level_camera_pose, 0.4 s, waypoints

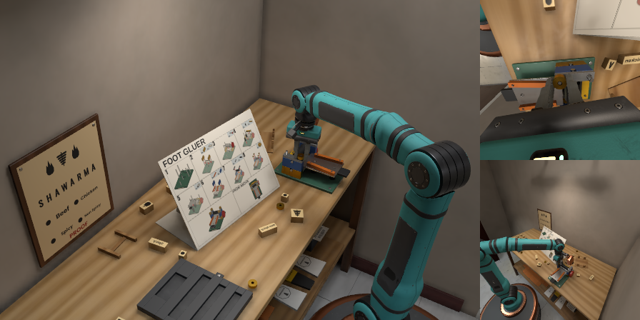R 235 1001 1433, 0 100 0, -92 0 38, 24. Base. Camera 1110, 1 58 81, 100 -2 0
R559750608500600500408500538024 B500500500

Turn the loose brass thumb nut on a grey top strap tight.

R559750608500600500476500597014
